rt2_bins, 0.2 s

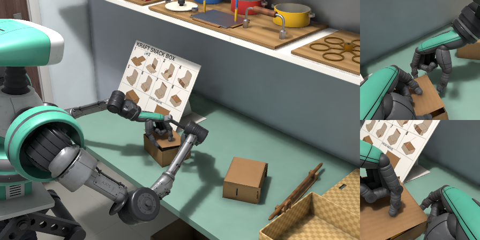R 587 -62 63, -10 43 -90, 82 55 17, 36, tips 15 12 124, 15 82 126, 6 43 74, -10 41 66, -21 39 60. L 523 -27 87, 13 -39 -91, -98 10 -18, 22, tips 14 -21 124, 15 -73 125, 7 -43 74, -10 -40 66, -21 -39 59. Base. Camera -252 -1244 984, 50 71 -49, 82 -57 0

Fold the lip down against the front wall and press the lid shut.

0 128 128 128 128 128 128 170 128 128 128 128 128 128 128 128 128 128 128 128 128 128 128 126 129 127 130 149 130 230 128 128 128 128 128 128 128 128 128 128 128 128 128 128 128 128 128 128
